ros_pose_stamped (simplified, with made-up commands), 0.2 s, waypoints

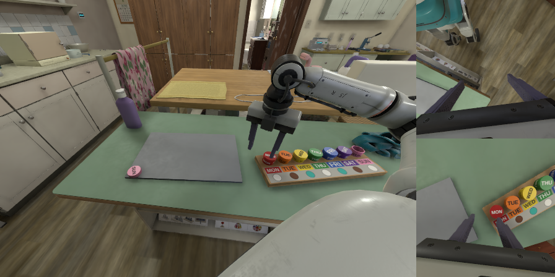R 342 -385 1021, 3 -8 -100, -90 -43 0, 65. L 380 270 1181, 0 0 -100, 0 100 0, 128. Head -32 40. Camera 143 -44 1364, 65 -40 -64, -52 -85 0
right_pose: {position: {x: 0.3418, y: -0.3854, z: 1.0214}, orientation: {x: 0.844, y: -0.534, z: 0.037, w: 0.026}}
right_gripper: {position: 0.0649}
left_pose: {position: {x: 0.3805, y: 0.2695, z: 1.1809}, orientation: {x: 0.000, y: -1.000, z: 0.000, w: 0.000}}
left_gripper: {position: 0.1280}
head: {pan: -0.550, tilt: 0.698}

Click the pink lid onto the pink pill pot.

right_pose: {position: {x: 0.3655, y: -0.3366, z: 1.0213}, orientation: {x: 0.862, y: -0.504, z: 0.046, w: 0.029}}
left_pose: {position: {x: 0.3806, y: 0.2696, z: 1.1810}, orientation: {x: 0.001, y: -1.000, z: 0.000, w: 0.000}}
head: {pan: -0.547, tilt: 0.701}
